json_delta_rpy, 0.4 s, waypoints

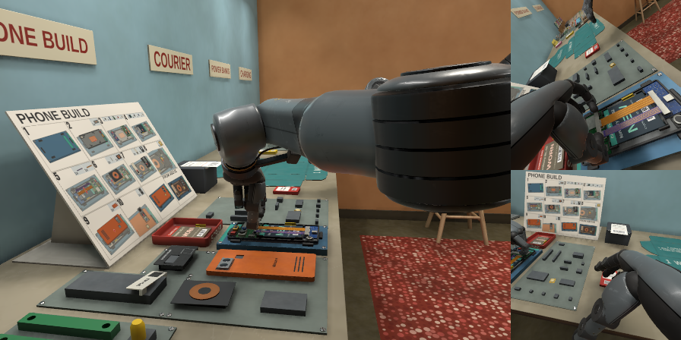R 455 -326 910, 4 52 -85, 100 -8 0, 96, tips 17 -13 122, 29 106 123, 6 107 125, -18 107 121. L 585 -14 833, 0 -3 -100, -22 97 -3, 21, tips 16 -20 108, 26 -71 110, 6 -45 63, -14 -43 56. Base. Camera 404 633 1083, 26 -94 -21, -97 -26 -3

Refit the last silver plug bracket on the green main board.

{"right": {"position": {"x": 0.2, "y": -0.4, "z": 0.3}, "thumb": {"thumb_x": -0.1, "thumb_y": 0.1, "thumb_z": 0.0}, "index": {"index_x": 0.0, "index_y": -0.1, "index_z": 0.0}, "middle": {"middle_x": 0.0, "middle_y": -0.1, "middle_z": 0.0}, "ring": {"ring_x": 0.0, "ring_y": -0.1, "ring_z": 0.0}}, "left": {"position": {"x": 2.1, "y": 4.0, "z": -2.2}, "rotation": {"roll": 0.2, "pitch": 0.1, "yaw": 0.1}, "grip": 0.06, "thumb": {"thumb_x": 0.6, "thumb_y": -5.1, "thumb_z": -1.3}, "index": {"index_x": 0.0, "index_y": 5.9, "index_z": -2.0}, "middle": {"middle_x": 0.0, "middle_y": 0.0, "middle_z": -0.1}, "ring": {"ring_x": 0.1, "ring_y": 0.0, "ring_z": -0.1}}}
